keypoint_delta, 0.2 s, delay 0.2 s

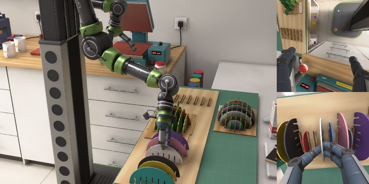R 86 771 1244, 0 100 -1, 29 1 96, 1, tips 0 -11 145, 12 7 147, -12 7 147. L -101 599 1926, 29 95 -9, -91 31 28, 126, tips 0 75 145, 12 -74 147, -12 -74 147. Base. Camera 859, -1 40 92, 100 2 0

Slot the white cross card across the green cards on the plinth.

R502425516503500505500500496t500518491i500487493m500486493 L500500500500500500500500500 B500500500
